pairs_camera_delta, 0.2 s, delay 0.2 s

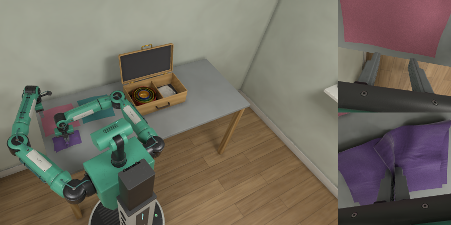R -690 184 1717, -11 66 74, 92 -22 33, 4. L -866 6 1721, -10 66 75, 49 68 -54, 47. Base. Camera 2293, 11 -66 -75

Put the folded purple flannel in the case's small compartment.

R: position x=+1 y=-5 z=-5 grip=-4 | L: position x=+0 y=+0 z=+0 | base forward=+0 left=+0 turn_left=+0.0
